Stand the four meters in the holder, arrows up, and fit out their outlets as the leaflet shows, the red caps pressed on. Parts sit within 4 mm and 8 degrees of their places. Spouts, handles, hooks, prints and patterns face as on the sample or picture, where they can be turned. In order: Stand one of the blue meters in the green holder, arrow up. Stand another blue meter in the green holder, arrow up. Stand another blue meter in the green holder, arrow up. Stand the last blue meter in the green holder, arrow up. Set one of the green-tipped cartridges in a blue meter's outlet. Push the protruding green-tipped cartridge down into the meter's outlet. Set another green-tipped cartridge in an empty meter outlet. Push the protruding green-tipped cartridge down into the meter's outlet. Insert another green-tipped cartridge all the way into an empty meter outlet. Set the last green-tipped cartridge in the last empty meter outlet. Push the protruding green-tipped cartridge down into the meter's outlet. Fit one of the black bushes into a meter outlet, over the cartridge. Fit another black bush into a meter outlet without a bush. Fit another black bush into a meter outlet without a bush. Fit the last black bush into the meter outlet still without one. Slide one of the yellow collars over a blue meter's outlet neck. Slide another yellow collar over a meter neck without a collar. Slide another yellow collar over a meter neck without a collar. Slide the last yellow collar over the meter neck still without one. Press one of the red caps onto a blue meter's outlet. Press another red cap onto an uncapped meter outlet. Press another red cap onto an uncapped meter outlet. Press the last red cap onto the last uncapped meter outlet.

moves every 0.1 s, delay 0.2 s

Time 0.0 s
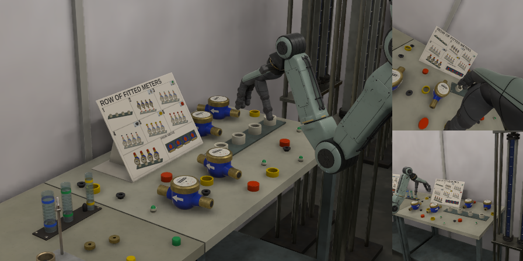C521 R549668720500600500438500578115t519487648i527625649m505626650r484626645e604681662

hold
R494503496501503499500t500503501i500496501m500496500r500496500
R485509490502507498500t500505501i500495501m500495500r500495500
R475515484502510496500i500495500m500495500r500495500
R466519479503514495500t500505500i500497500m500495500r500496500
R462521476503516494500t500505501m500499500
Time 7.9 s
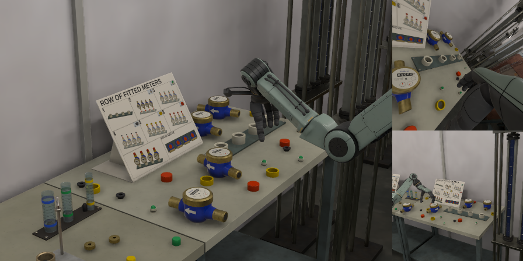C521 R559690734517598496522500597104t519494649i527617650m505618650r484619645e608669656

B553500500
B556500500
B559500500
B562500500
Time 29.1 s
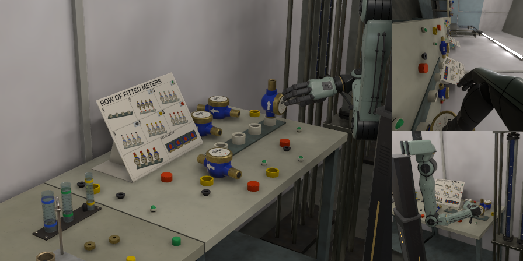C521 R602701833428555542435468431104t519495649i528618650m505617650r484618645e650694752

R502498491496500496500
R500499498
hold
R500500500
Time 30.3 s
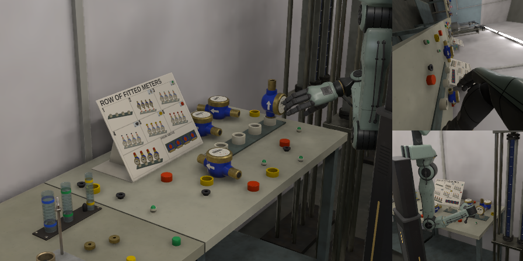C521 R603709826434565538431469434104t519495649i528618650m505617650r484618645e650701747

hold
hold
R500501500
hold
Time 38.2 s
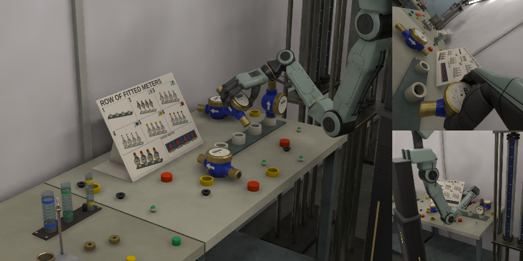C521 R544703832453587513420464453075t521509649i528602650m505604650r484603646e635702780

R521492499512499515500
R519493500512499515500
R518494500512499514500t497535496
R517495500512500514500
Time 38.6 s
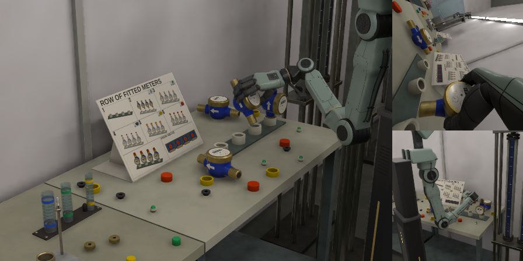C521 R554699832435571526430456445075t522508649i528602650m505604650r485603646e645706768

R517496501512500515500
R517497501511499515500
R514501501509499513500
R510508500507499509500
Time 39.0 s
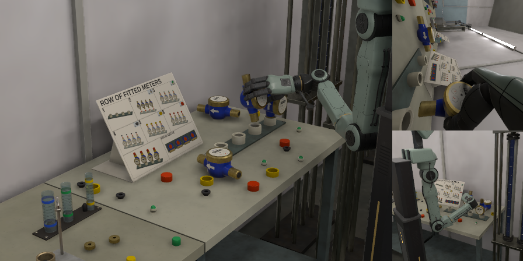C521 R561697833421549537441452436075t522508649i528602650m505604650r485603646e650707758

R506510500504500505500t496535496
R503504499502500502500
R501499499
hold
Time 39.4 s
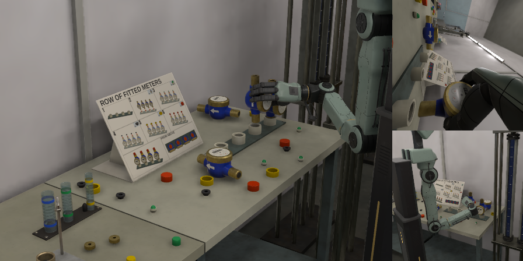C521 R565700833414532540449450430075t522508649i528602650m505604650r485603646e651707753

hold
Rt495535496m501490499
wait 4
R501496499
Rt494535496
hold
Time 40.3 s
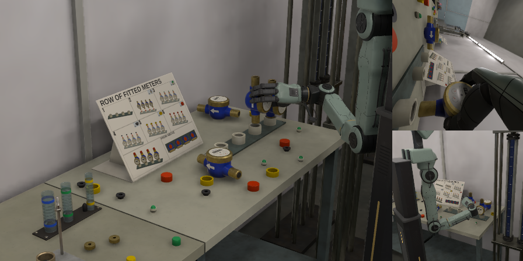C521 R565700833414532540449451429075t522508649i528602650m506604650r485603646e651707753

hold
R502503498502500501500
R503508498503499502500
R502512498
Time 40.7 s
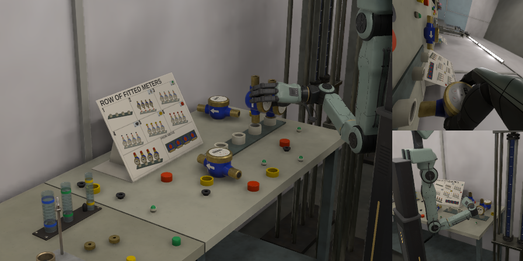C521 R565700833414531540449451429075t521509649i528602650m506604650r485603646e651707753

R501514499
R501514499501500500500
R501513499
R501510499
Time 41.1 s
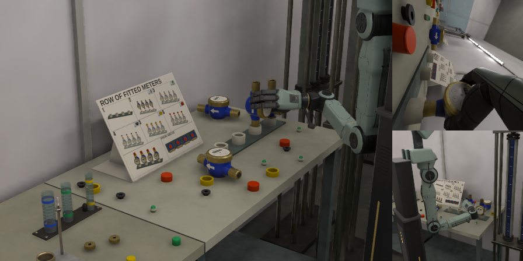C521 R565707833413529540451452428075t521508649i528602650m506604650r485603646e651707752

R501506499
hold
hold
R501498499
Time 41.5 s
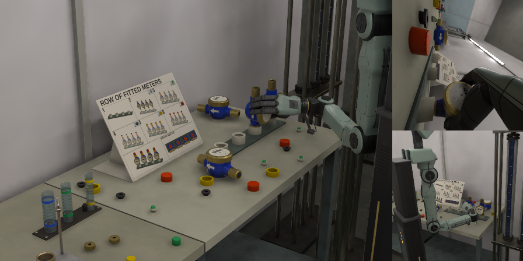C521 R565711833413529540451452427075t521509649i528602650m506604650r485603646e651707752

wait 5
R501500500499500501500t495526498i499487500m500492499r499495500
Rt498509500i500496500m500497500r500498500
R501499500t501500500i500501500m500501500r500501500
Rt501500500
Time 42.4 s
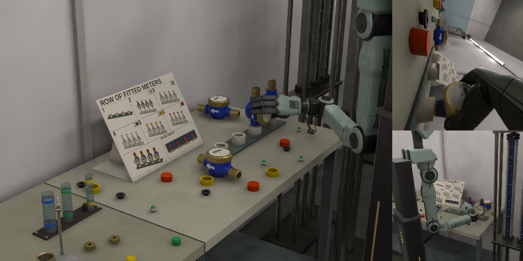C521 R566711833413528540451451428075t520508649i528602650m506604650r485603646e651707752

Rt500501500m500501500r500501500
Rt499501500i500501500m500501500r500501500
Rt499499500i500503500m500503500r500503500
Rt498497501i500507500m500505500r500505500
Rt497497501i499506500m500503500r499504500
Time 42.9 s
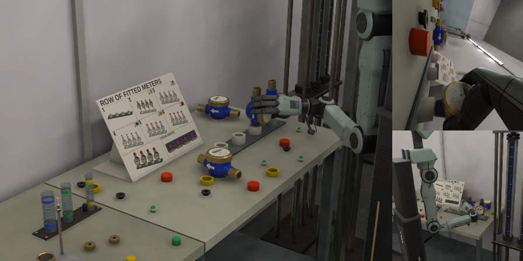C521 R566711833413528540451451428081t522505648i528604650m506606650r485605645e651707752

Ri499503500
Rt498498500i499501500m500502500r499503500
R501499498t499495500i500504501m500505500r500506500
R503499497t499492499i500507500m500508499r500508500
R505499496t500493500
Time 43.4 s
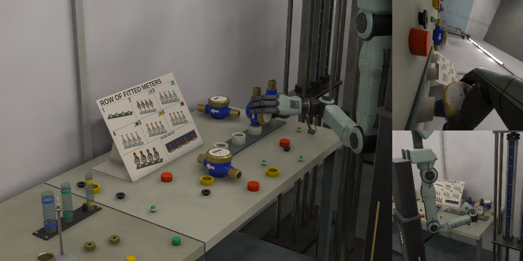C521 R566711833413528540451451428092t519500649i527611650m506610650r484610646e651707752

R505499496t500497500
R504500498t501502500m500501500
R503500499t501504500
Rt501503500
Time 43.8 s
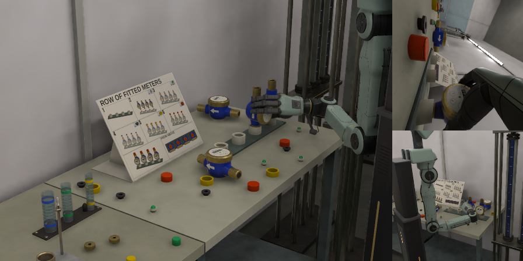C521 R568711831413528540451451428108t518490648i527617650m506617649r484618646e652707750

hold
hold
hold
hold
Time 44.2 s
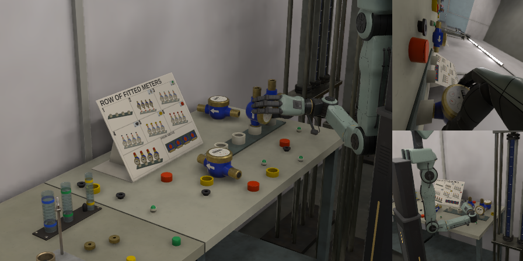C521 R568711831413528540451451428104t520495649i527617650m506618649r484618646e652707750

R499500500
hold
hold
hold
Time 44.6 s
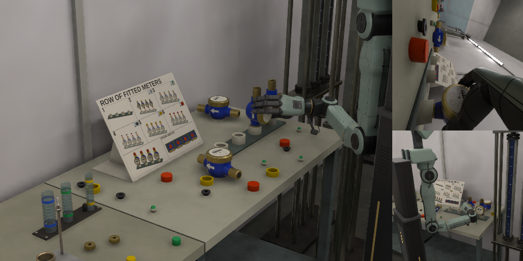C521 R568711831413528540451451428104t520495649i527617650m506618649r484618646e652707750

R511496493
R522490486500500499500
R527478482500499498500
R527467483500498495500
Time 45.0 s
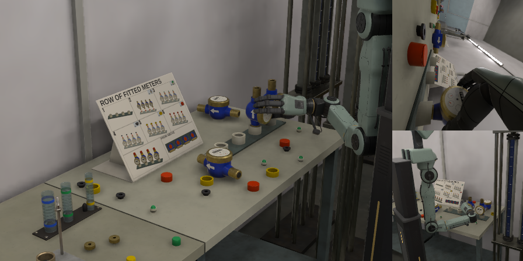C521 R572710829413529540451451428104t520495649i527617650m506618649r484618646e652706748

R519458492500497491500
R508453502500498487500
R495462511499504487500
R486474515498511490500
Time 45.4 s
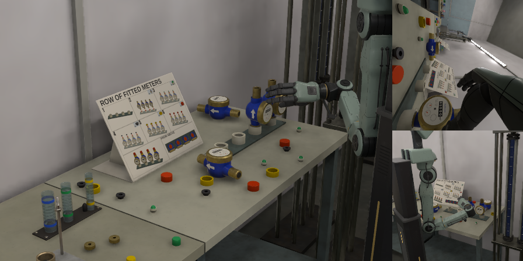C521 R581694824415538538448457426104t520495649i527617650m506618649r484618646e651706744

R481483515498515492500
R479489515498517494500
R479493515498518495500
R479495516498517496500
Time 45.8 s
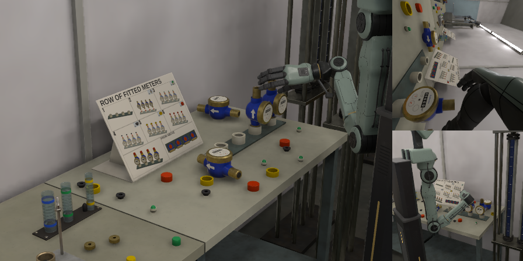C521 R576684831431552550429465439104t520495649i527617650m506618649r484618646e651707753

R479495516497517497500
R478495516497517497500
R478496516497517496500
R478496516497517496500
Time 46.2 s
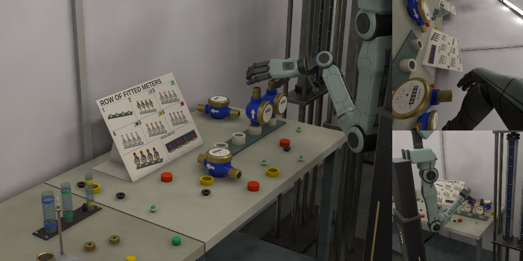C521 R567682839450560563413468462104t520495649i527617650m506618649r484618646e650707755

R478495517497517497500
R477495517496517497500
R477496517496517497500
R478496517496517497500
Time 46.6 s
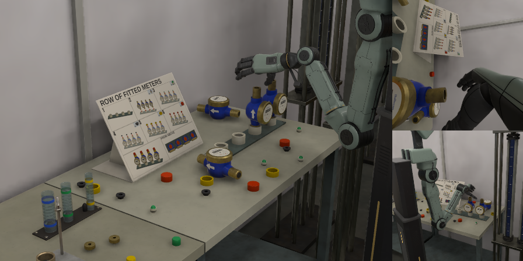C521 R558680847472566570405472488104t520495649i527617650m506618649r484618646e644706763

R478496517495517498500
R477496518495517498500
R478496518495517498500
R478496518495517498500
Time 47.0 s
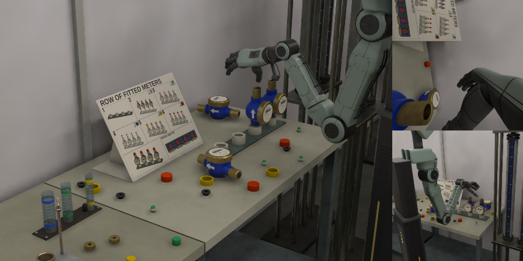C521 R550679854493572569404476516104t520495649i527617650m506618649r484618646e631703773

R478496518495517499500
R478496518495517499500
R478496519495517499500
R478496519495517500500
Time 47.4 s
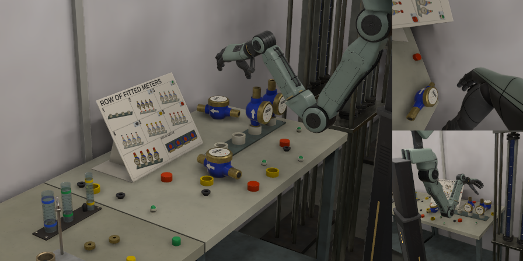C521 R541677862513577562412480543104t520495649i527617650m506618649r484618646e615696781

R478497519495517500500
R479497519495516500500
R480498519495516501500
R482500519494517501500
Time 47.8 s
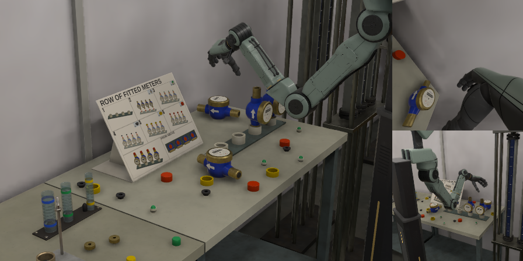C521 R532675870528582550427485566104t520495649i527617650m506618649r484618646e599686788

R484504518494517502500
R487508517495516503500
R492515516495516503500
R496521515495516503500
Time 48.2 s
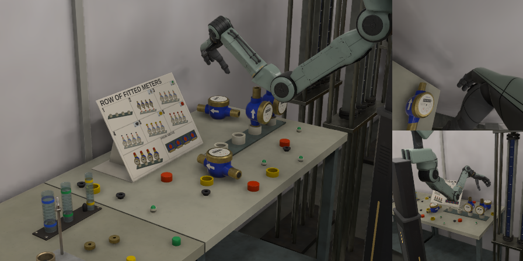C521 R525676878537587533447490584104t520495649i527617650m506618649r484618646e586672795

R501528513495516504500
R506535512495516506500
R510542510495515506500
R510544509496514505500
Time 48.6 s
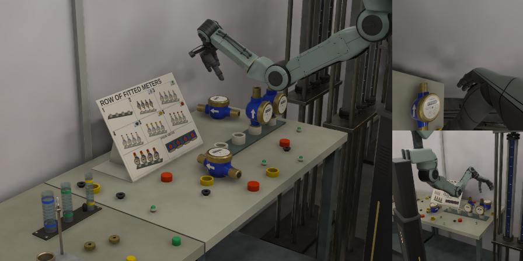C521 R524687883539591516471496596104t520495649i527617650m506618649r484618646e581663801

R507538506497509504500
R504527503499504503500
R502514500500502501500
hold
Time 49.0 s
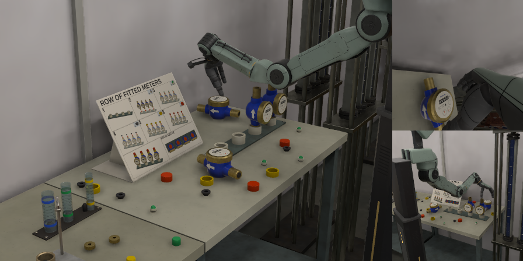C521 R527704886534594504489500599104t520495649i527617650m506618649r484618646e583663804

hold
hold
hold
hold
R500500500
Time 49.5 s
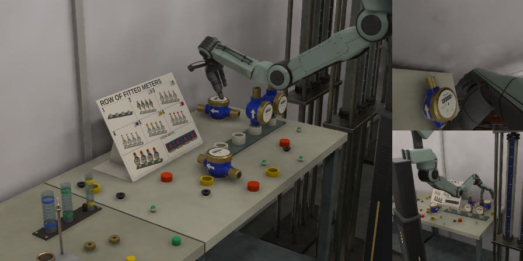C521 R528706886534594503490500599104t520495649i527617650m506618649r484618646e584664804

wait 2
R499510499
R499521499
R499524499
R499520500t500502500i500497500m500498500r500499500
R500516499t500501500i500499500m500499500r500495500
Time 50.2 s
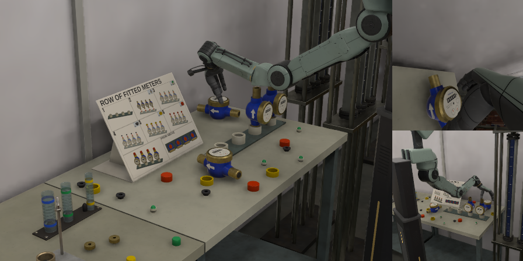C521 R527712886534594503490500599104t520495649i527617650m506618649r484618646e584664804

R501513499t500509501i500495501m500497500r500493500
R501510500t500502500i500498500r500499500
R500507501t500504500i500495500m500495500r500499500
R500505500t500503499m500494500r500497500
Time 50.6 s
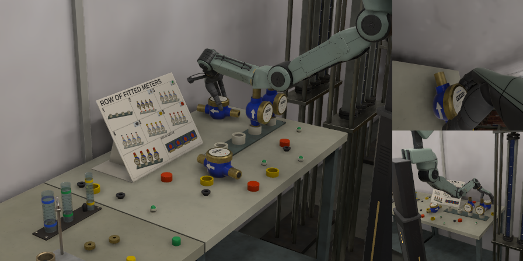C521 R527719886534594503490500599096t520500649i527614650m506615649r484613646e584665803

R500504500t500503500m500498500
R500505500t500517500i500490500m500495500
R500504500t500501500i500499500m500498500
R500504500i500501500
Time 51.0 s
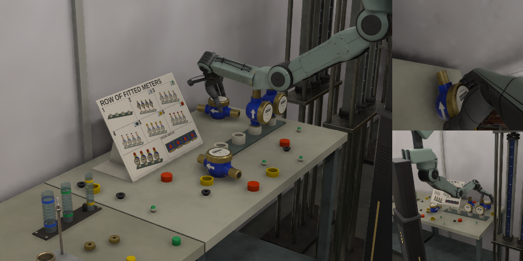C521 R527722886534594503490500599088t520504649i527610650m506611649r484610646e584665803

R500505500t500498500i500499500m499498500r500499500
R500503500i499500500m499495500r500495500
R500501500i500501500
Ri500501500m500495500r500495500
